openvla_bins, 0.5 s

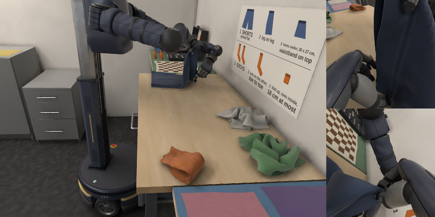R 175 -341 1298, 43 68 60, 18 -72 68, 0, tips 13 37 125, 17 52 126, 6 45 63, -10 43 56, -22 42 51. L 201 -201 1361, -59 71 40, 15 -38 91, 35, tips 15 -12 124, 15 -82 126, 7 -43 74, -10 -40 66, -22 -39 59. Base. Camera 624, 4 -89 -45

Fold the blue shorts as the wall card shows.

128 128 128 128 128 128 0 128 128 128 128 128 128 128 128 128 128 128 128 128 128 128 127 126 128 128 128 128 65 128 124 128 128 134 128 128 128 128 128 128 128 128 128 128 128 128 128
